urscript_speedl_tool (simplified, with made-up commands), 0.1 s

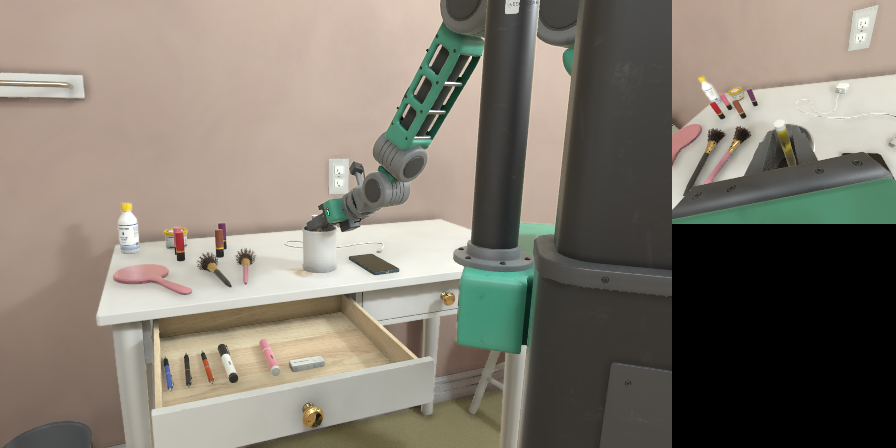R -41 252 1134, -54 44 71, 80 0 61, 28. Camera 1120, 0 21 98, 100 -1 0

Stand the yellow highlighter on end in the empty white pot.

speedl(in_tool([0.026, -0.007, -0.061, 0.00, 0.00, 0.00]), a=5)
rq_move(190)
